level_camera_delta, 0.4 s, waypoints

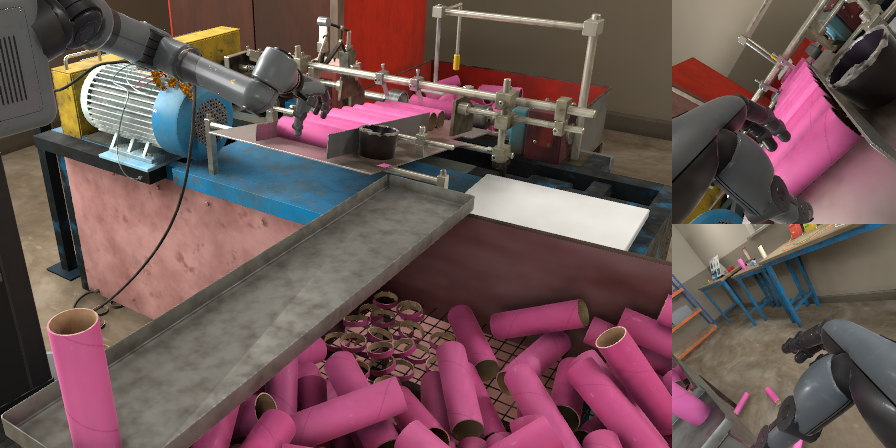R -595 475 698, 88 45 -12, -18 8 -98, 96, tips 17 -13 122, 29 106 123, 6 107 125, -18 107 121. L -60 515 1537, -7 92 38, -56 28 -78, 67, tips 17 -2 123, 27 -86 125, 6 -86 124, -16 -86 121. Base. Camera 847, 0 45 89, 100 1 0

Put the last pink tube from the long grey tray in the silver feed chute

R500500500 L540459438485509496507t500501500i501494500m500493500r499494500
